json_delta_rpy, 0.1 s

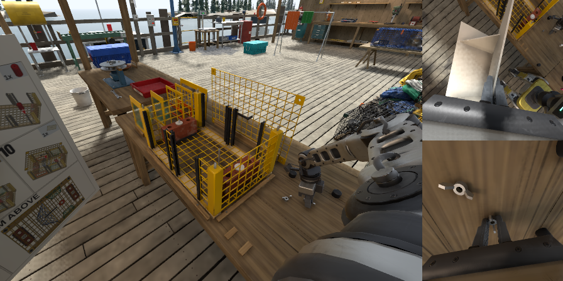R 197 -636 735, -26 -6 -96, 23 -97 0, 18. L 362 128 1300, 19 -29 -94, -83 -56 0, 3. Base. Head -40 36. Camera 107 -56 1358, 62 -52 -59, -64 -77 0

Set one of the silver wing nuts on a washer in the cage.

{"right": {"position": {"x": -0.2, "y": -0.4, "z": -0.2}, "grip": 0.10}, "left": {"grip": 0.00}}
